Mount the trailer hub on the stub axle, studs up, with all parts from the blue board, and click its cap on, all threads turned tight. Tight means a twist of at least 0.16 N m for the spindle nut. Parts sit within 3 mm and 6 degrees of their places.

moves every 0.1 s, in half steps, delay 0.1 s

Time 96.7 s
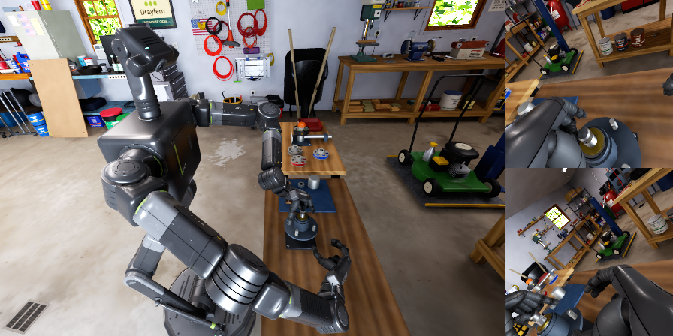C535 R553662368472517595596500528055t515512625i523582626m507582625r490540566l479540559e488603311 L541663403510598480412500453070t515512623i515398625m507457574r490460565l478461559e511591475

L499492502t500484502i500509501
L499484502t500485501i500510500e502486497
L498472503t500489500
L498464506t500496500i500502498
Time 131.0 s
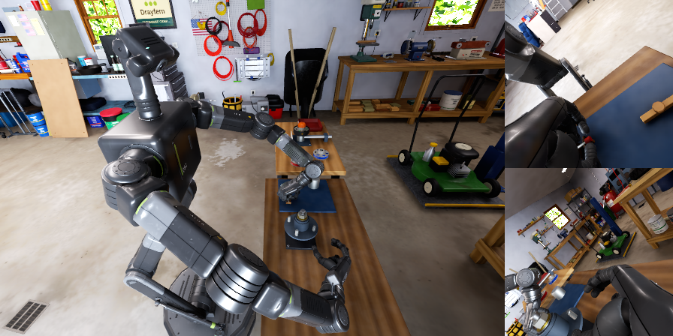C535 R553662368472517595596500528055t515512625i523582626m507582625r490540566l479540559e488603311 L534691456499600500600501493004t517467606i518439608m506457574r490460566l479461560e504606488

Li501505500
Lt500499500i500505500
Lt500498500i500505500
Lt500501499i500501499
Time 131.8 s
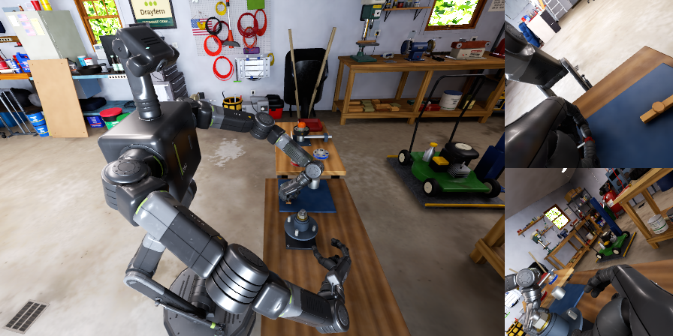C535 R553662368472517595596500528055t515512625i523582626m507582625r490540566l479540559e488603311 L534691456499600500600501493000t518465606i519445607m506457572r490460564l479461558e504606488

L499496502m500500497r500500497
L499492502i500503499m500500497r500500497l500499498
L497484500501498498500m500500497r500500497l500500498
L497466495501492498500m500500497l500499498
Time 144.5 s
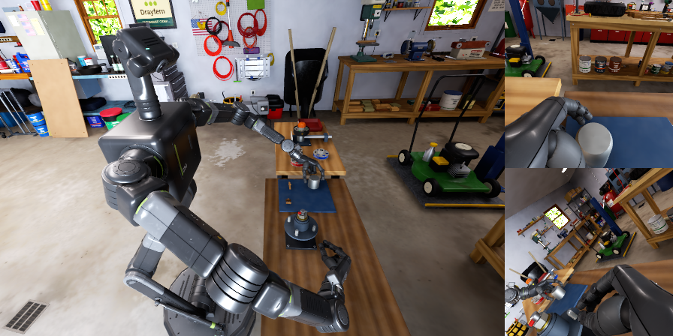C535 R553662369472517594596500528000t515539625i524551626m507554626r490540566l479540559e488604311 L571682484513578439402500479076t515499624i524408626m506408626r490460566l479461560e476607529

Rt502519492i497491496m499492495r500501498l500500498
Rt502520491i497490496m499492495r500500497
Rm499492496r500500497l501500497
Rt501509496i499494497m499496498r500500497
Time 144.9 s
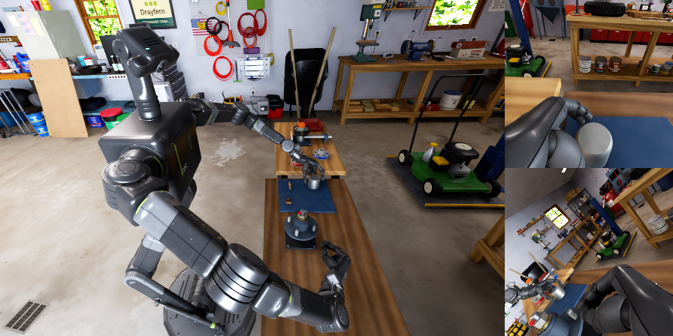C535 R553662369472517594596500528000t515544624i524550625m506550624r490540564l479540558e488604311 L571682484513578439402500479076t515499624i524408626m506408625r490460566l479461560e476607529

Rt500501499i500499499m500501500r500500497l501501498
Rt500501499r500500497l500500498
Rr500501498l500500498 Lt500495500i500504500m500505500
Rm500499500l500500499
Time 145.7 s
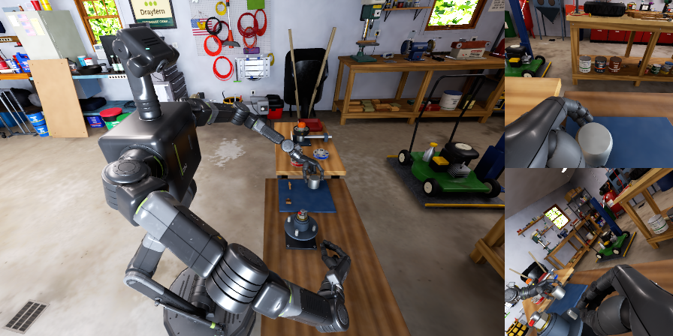C535 R553662369472517594596500528000t515543623i524551625m506551625r490541559l479540554e488604311 L571682484513578439402500479065t515494625i524413625m506414626r490460566l479461560e476607529

Lt500496500i500505500m500505500
Lt500496500i500505500m500505500
Ri499498500 Lt500496500i500505500m500505500
Lt500496500i500502500m500503499
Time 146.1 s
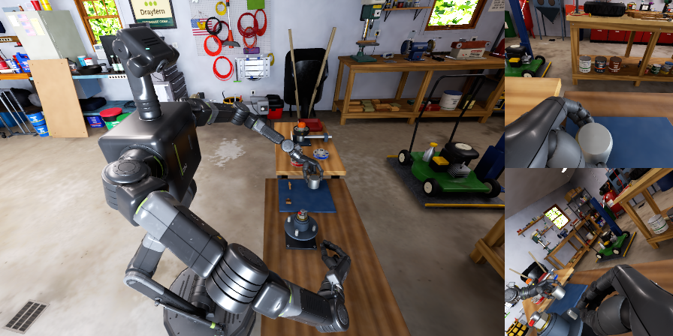C535 R553662369472517594596500528000t515543623i524551625m506551625r490541560l478540555e488604311 L571682484513578439402500479055t515490625i524419626m506420626r490460566l479461560e476607529

Rt500503499i499497499 Lt501479497i499509499m500509497r500500498l500500498
Rm500499500 Lt502464492i499516497m500516495r500500497
L498494499t503458488i498520496m500519494r500500497l501500497
L498490499r500500497
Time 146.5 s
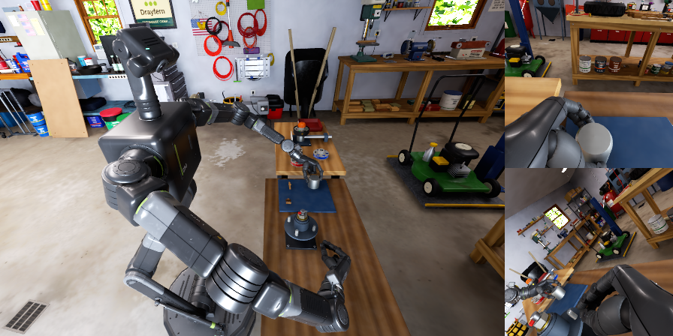C535 R553662369472517594596500528000t515542623i524550625m506551625r490541560l478540555e488604311 L571682484513578439402500479051t515487624i524421625m506421625r490460564l478461558e476607529

Rm500499499 L498476496t504458487i498522495m499522493r500500497l501499497
L495454491500502500500r500500497e510452510
L492432478500504500500r500500497l500500498e513432513
L484420462500506500500r500499497l500500498e513418513
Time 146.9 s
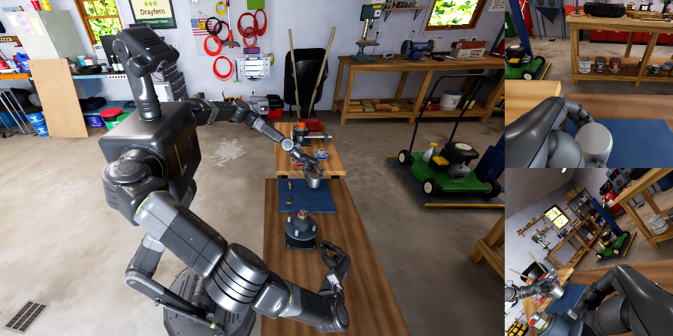C535 R553662369472517594596500528000t515542623i524550625m506551625r490542560l478540555e488604311 L571678483513578439402500479050t515487624i524421625m506421625r490460561l479460555e476602530

L478418447500508500500e506432512
L472424435500508500500r500499498l500499498e489468514
R498496499 L470432425500508500500
R497490500496502499500 L466438414500508500500
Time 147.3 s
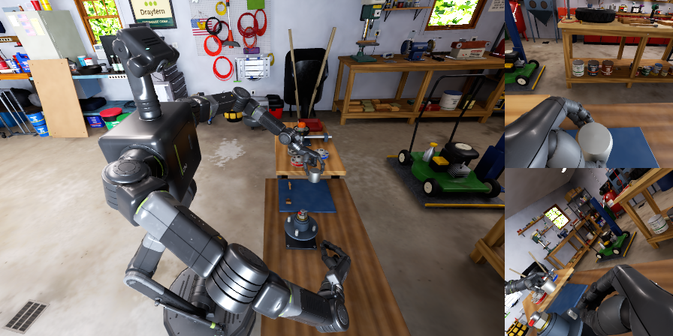C535 R553662369472517594596500528000t515542623i524550625m506551625r490542560l478540555e488604311 L567663474510578438401500484050t515487624i524421625m506421625r490459558l479460553e477590533

R496480505491502498500 L461442401500510500500r500499499l500499499
R493460509482504496500 L457444387500512500500
R485436522471504495500 L452450378500512500500
R477412535461508492500 L451456375498512499500m500522494r499499499e535508472
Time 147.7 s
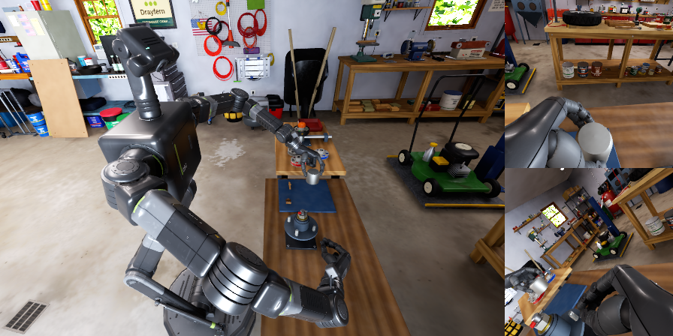C535 R553659370474523594596501527000t515542623i524550625m506551625r490542560l478540555e487597307 L560652455506578438400500490050t515486624i524421625m506421625r490458556l478458551e476592533

R467400555450510489500 L452464378497512500500
R457404571445510489500 L455468380499514502500
R451412584439510490500 L452472378500514500500
R453424582437510489500t500504500 L453478379500514500500e554516441
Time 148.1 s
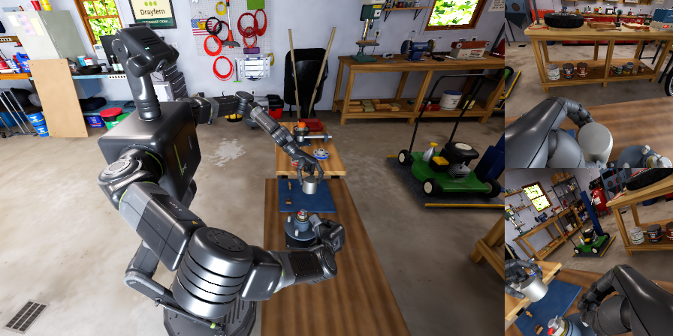C535 R548642379482552583598502520000t515542623i524550625m506551625r490542560l478540555e482572298 L551644431501578437400500499050t515487624i524421625m507421625r490457556l478458551e484594526

R459442572440510488500e508400547 L457484390500512500500e550514440
R468462554449510490500t501504499e514428550 L464490410500512500500e541512445
R478480534464506494500e515456540 L474494436e527510460
R489490517478504495500e510476526 L484498462500506500500
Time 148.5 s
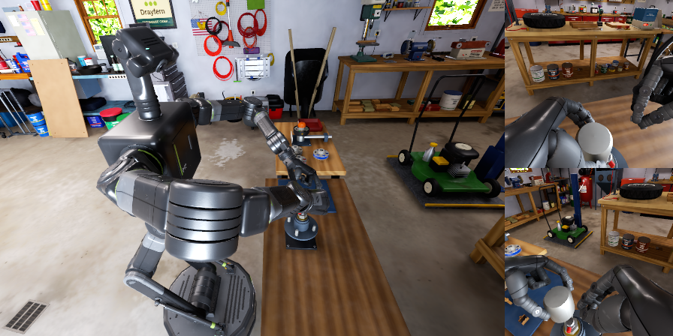C535 R540631392492581558599501512000t515543624i524550626m506552625r490542560l478540555e482552305 L543641409495578438400500507050t515487624i524421625m507421625r490457556l478458551e494597515

R496496505e504490511
Rt500503499e500496503
L497498500
R497498500 L497498500
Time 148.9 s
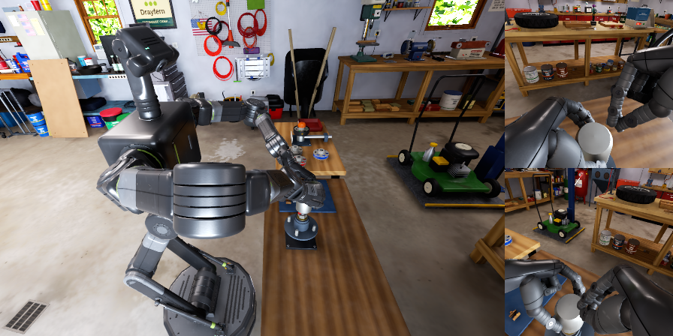C535 R539630394495587550599500511000t515543624i524550626m506552625r490542560l478540555e483549309 L541641404493578438401500510050t515487624i524421625m507421625r490457556l478458551e496598512

hold
hold
L499498502
L499498504
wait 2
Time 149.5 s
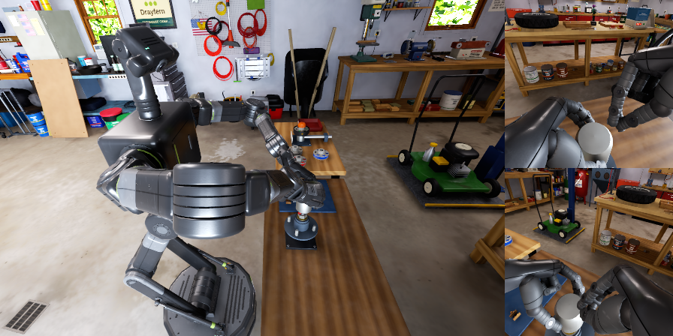C535 R539630394495587550599500511000t515543624i524550626m506552625r490542560l478540555e483549308 L541641404493578438401500510050t515487624i524421625m507421625r490457556l478458551e496598512

hold
R499502504e504508501 L498502499
R498506509e508520499 L498506499
R498514519e516536500 L497516498
R500522526e520548501 L497526498t505458487m499522493
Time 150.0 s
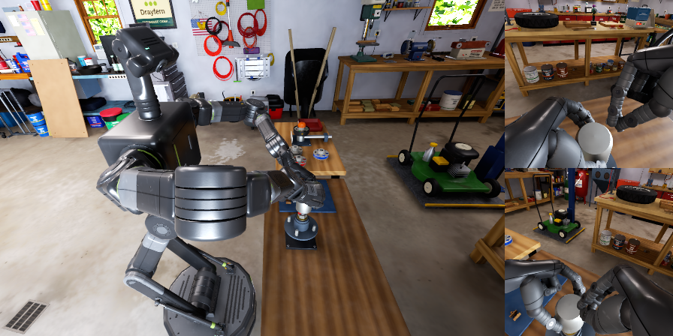C535 R539631395495587550599500511000t515543624i524550626m506552625r490542560l478540555e484551308 L541642404493578438401500510050t515487624i524421625m507421625r490457556l478458551e496598512

R501528531e523556503 L497536500
R499528530e523548510 L497538500
R499528524e520538513 L497536500
R499530517e517534514 L497534500
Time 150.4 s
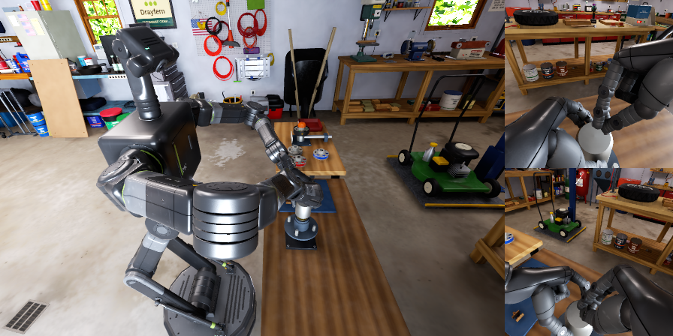C535 R540636400495587550599500511000t515543624i524550626m506552625r490542560l478540555e488560309 L541649404493578438401500510050t517487625i524421625m506422625r490457556l478458551e495602511

R498530509e510532503 L497526500
R498528503e508528503 L497520500
R497522500500500500500e504520501 L498512499
R497514500e503516500 L498508499
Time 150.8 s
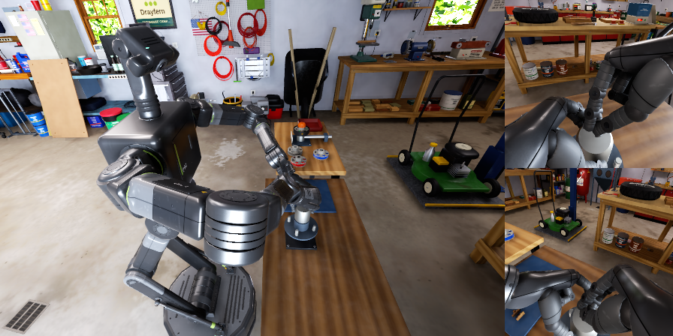C535 R540643403495587550599500511000t515543624i524550626m506552625r490542560l478540555e491566311 L541655404493578438401500510050t517487625i524421625m506422625r490457556l478458551e494605511

R498504499
hold
R498500499
hold
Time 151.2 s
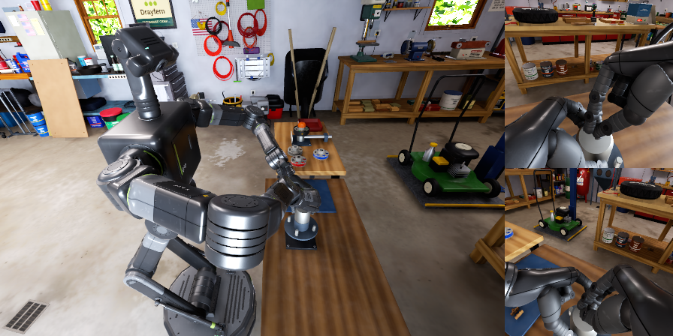C535 R540645403495587550599500511000t515543624i524550626m506552625r490542560l478540555e491569311 L541656404494578438401500510050t517487625i524421625m506422625r490457556l478458551e494606510

Lt502458487
R497500500
R498504499
R498510499
R498516499
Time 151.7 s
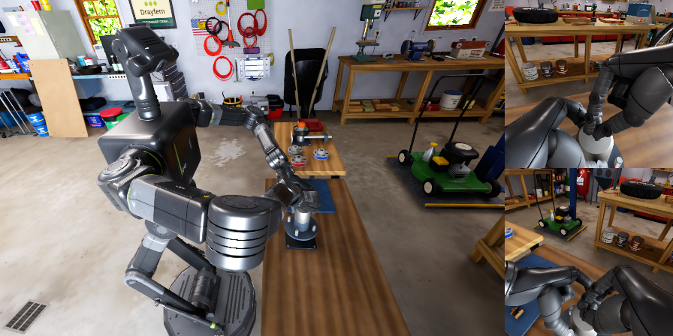C535 R540645403494587550599500511000t515543624i524550626m506552625r490542560l478540555e491569311 L541656404494578438401500510050t517487625i524421625m506422625r490457556l478458551e494606510

R497522500
R496522499 Lt501458487m500520494
R491526498
R488532499
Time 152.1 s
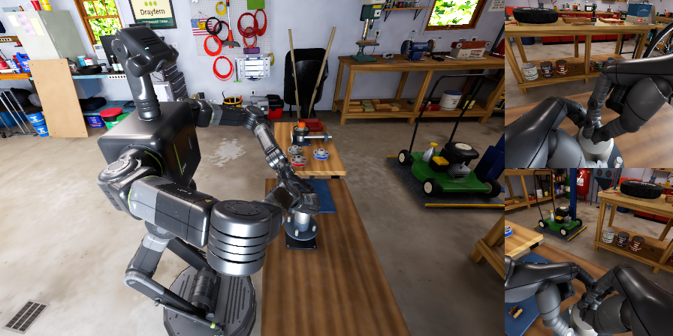C535 R540648403495586550599499511000t515543624i524550626m506550623r490542560l478540555e491572310 L541656404494578438401500510050t517487625i524422625m506422625r490457556l478458551e494606510

R487538497e500540497
R485544496e496548492
R484548495m500500503e496548492
R482552494t502517493i497491496m499494500
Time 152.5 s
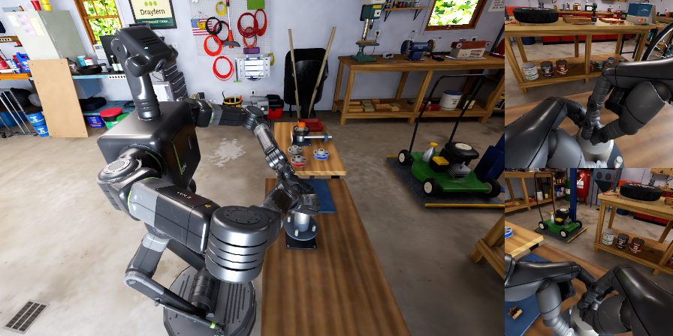C535 R540649403497586550599498511000t515543624i524550626m506550621r490542560l478540555e491576309 L541656404494578438400500510050t516487625i524422625m507422625r490457556l478458551e494606510

Rt504530484i495485492m499488496r500500499
R484552495497500508500t505537478i494481490m498484494r500501498l500501498
Ri494483491r500501497
Rt504525484i494486493m500487497l500501498
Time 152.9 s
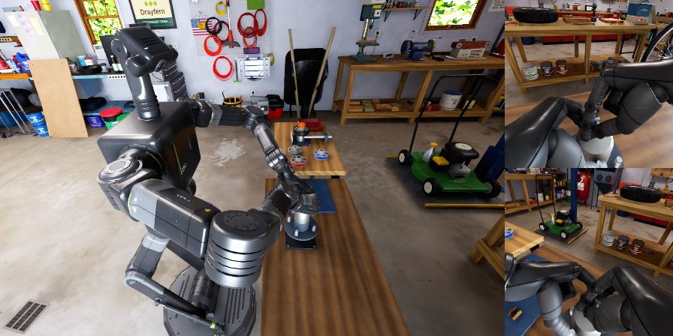C535 R540649404497586550599496512000t516553620i525546624m505548619r490542560l478541554e491578309 L541656404494578438401500510050t516487625i524422625m507422625r490457556l478458551e494606510

Rr500501498l500501498 L500500500
Ri495484492r500501498
R477540490
R480532489
R485518490
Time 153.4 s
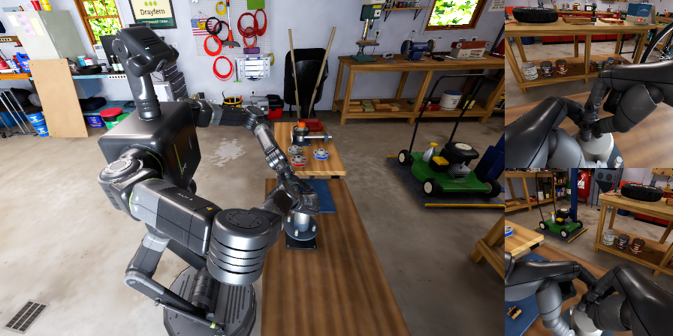C535 R540650404496587550599497512000t515556619i523547624m505545616r490543556l478542551e491577309 L541656404493578437401500510050t516487625i524422625m507422625r490457556l478458551e494606510

R489502489
R493482487
R499462482 L498498499
R501448470 L498496499
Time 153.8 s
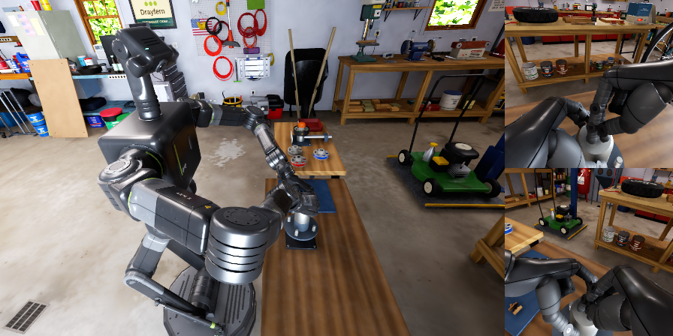C535 R539649402494587549599500511000t515555619i523547624m505542618r490543556l478542551e490575309 L541656404493578438401500510050t516487625i524422625m507422625r490457556l478458551e494606510

R498450458 L498494499
R494460447e466456468 L498492499
R493470444e465460470
R495480455t504518489i496488494m500497499r500501498l500501498 L498492499
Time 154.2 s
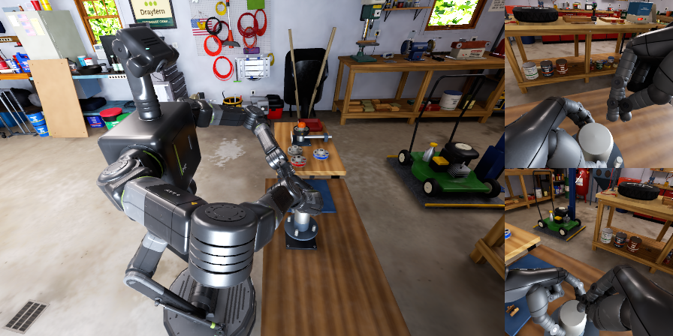C535 R539640394494587549599500511000t515555619i523547624m505541618r490543556l478542551e485566303 L541656404493578438401499510050t515487624i524422625m507422625r490457556l478458551e494606510

R495488471t502510494i498492497m499500502 L498492499498500499500
Rt500503498i500496499m499504504r500501498
R498496496t499494501i501500500m500508506r500501498l500501498
Rt499490503i500502501m500509506r499500500l501499500
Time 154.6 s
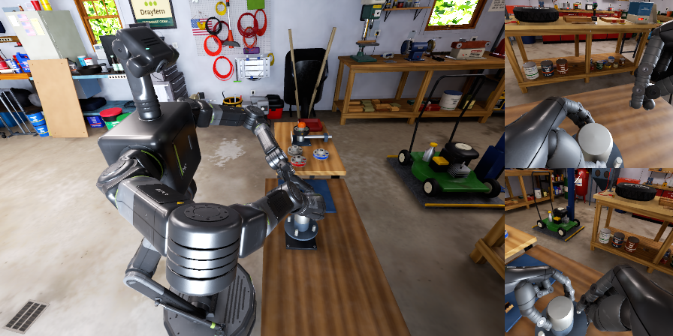C535 R539637388494587549599500511000t515555619i525548625m504541620r490544554l477543549e481562299 L541656404493578438400499510050t515487624i524422625m507422625r490457556l478458551e494606510

Rt498492502i500501500m500509505r500499503l501498503
Rt497493502r500498505l501498504
R495498496501502498500t496489502i501503501m499511506 Lt502477497i499511499m500511498
R494496488501506498500t495476504i503515503m499523508r500499504l501499503 Lt501500500i500501500m500501500
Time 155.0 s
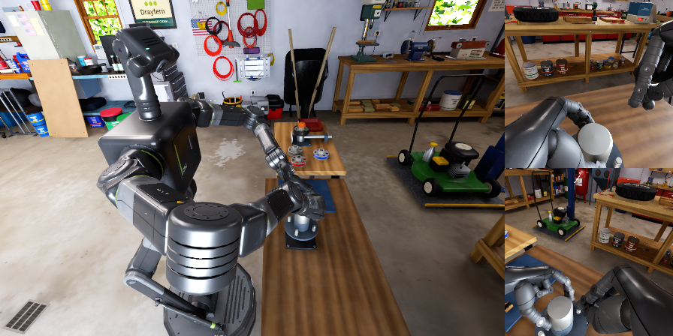C535 R539637388494587549599500511000t516552619i526549625m505541620r490542557l478541551e481562299 L541656404493578438400499510050t514487624i524422625m506422625r490457556l478458551e494606510

R489494469503514500500t495463503i504530504m498536507r500499504l501497504 Lt500501500i500499500m500499500
R484490446504520501500t495457503i504535503m498538507l500499504 L497494500t500501500i500498500m500498500
R478490424507524501500t499475500i500523501m501521500r500498504l500500503 L496496502t501500500i500497500m500498500
R476492407507526498500t501489500i498510499m502511499l500500504e415536430 L496494505t501501500i500497500m500497500
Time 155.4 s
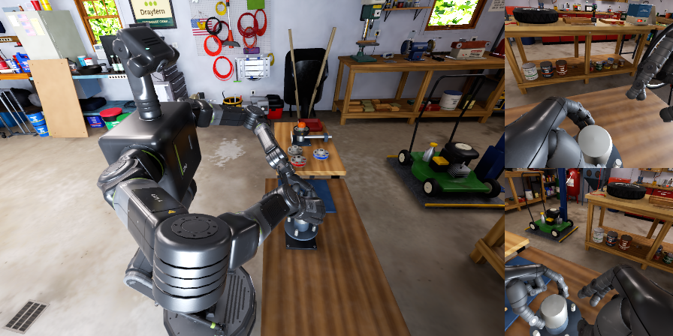C535 R538636382499586551600500503039t512519623i529575630m503573627r490541562l479539556e476565294 L541655404494578437401500510055t514491625i524420625m506420626r490457556l478458551e494606510

R475494406507526498500i497506498r500500502l501499502 L498486509t501506500i500492500m500493500r500500503l501502502
R477494413506526499500t501499501i497505498r500500502l500500501 L500476513t501510500i500488500m500488500r500501504l500501503
R481494434504522501500t501500501i498503499m501501500r500501501 L501464521500498500500t500512500i500484500m500484500r500502507l500502506
R487496459504516501500i499498499l500500501 L500452533500496500500t500510500i500488500m500487500l500500504
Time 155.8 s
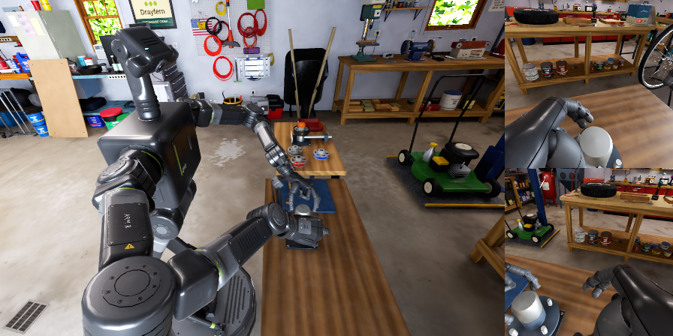C535 R533635364509583555599499485062t513508623i526587628m505584626r490540565l479539559e459571282 L541652405494578438400500510069t515496625i524411626m506412626r490458558l478460553e494604512

R493498479503510500500t501501501i499497499 L497442552500492500500i500495500m500494500r500500503
L494436572500484500500r500500502l501500502e468456554
Ri499499499 L490442597502476501500r500500502e451460566
R498496503t501501500m500500499 L487452617502470501500e432464576
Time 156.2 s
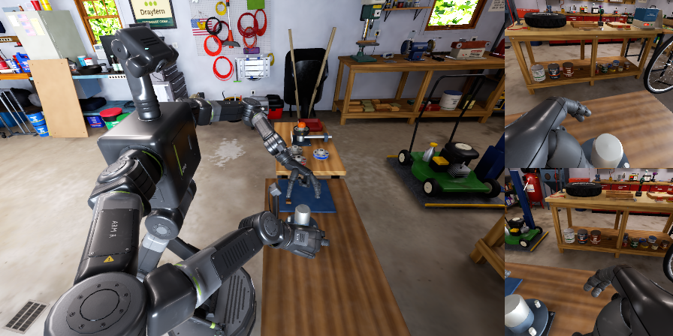C535 R532635357513582556597500477060t514509624i525585626m506584626r490540566l478539560e453573279 L541642414498578437400500504091t515506625i524400626m506400626r490459564l478460557e490597519

L484468623500466500500r500500502l500500501e420474575
Rt501500500 L485480616501466498500e422480563
L486490591501472498500l500501501e437486544
L490496564502480501500
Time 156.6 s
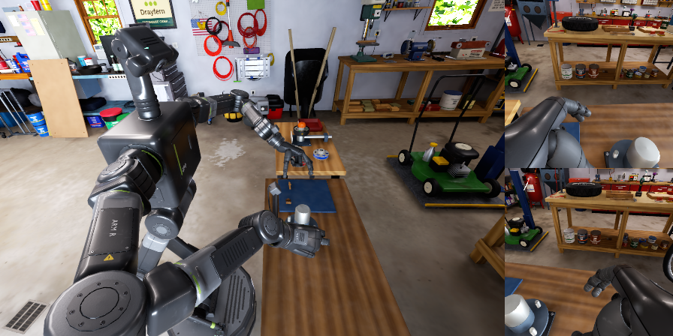C535 R532634358513582556597500477059t515510624i524584626m506584625r490540566l478539560e453573279 L539634437512578439402500482091t515506625i524400626m506400626r490459566l478460559e475591533

L494498533502488501500
L499500514
hold
hold
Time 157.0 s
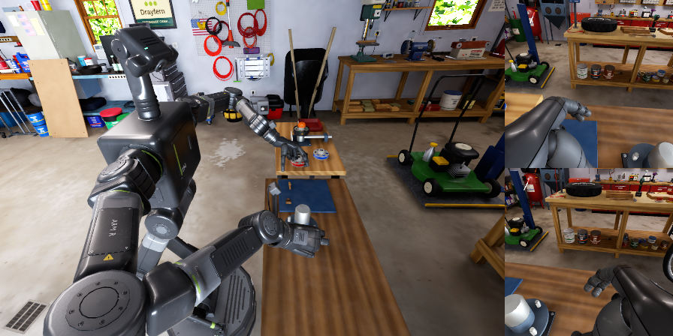C535 R532634358513582555597500477059t515509624i524584626m506584625r490540566l478539560e453573279 L538634446518579441404500472091t515506625i524400626m506400626r490459566l478461560e469590538

hold
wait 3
R500500500
hold
hold
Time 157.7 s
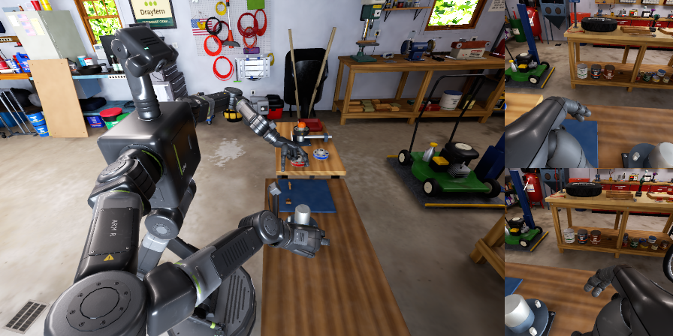C535 R532635358513582555597500477059t515509624i524584626m506584625r490540566l478539560e453573279 L538634446517579441404500472091t515506625i524400626m506400626r490459566l478461560e469590537

R499498502
hold
hold
hold
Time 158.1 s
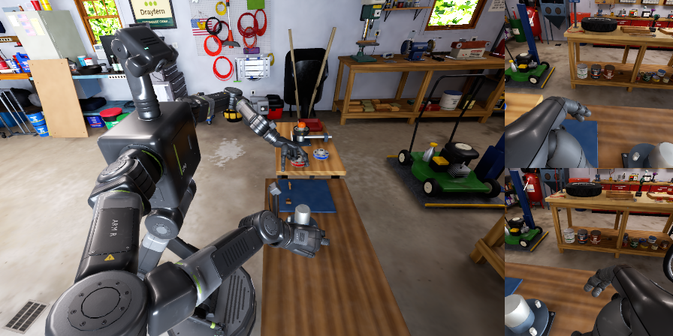C535 R532635358513582555597500477059t515509624i524584626m506584625r490540566l478539560e453573279 L538634446517579441404500472091t515506625i524400626m506400626r490459566l478461560e469590537

hold
hold
hold
hold
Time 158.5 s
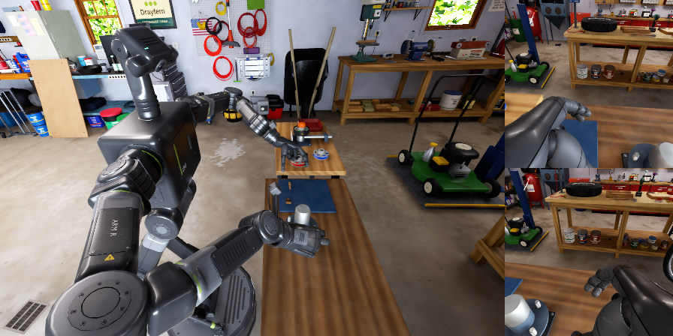C535 R532635358513582555597500477059t515509624i524584626m506584625r490540566l478539560e453573279 L538634446517579441404500472091t515506625i524400626m506400626r490459566l478461560e469590537

done
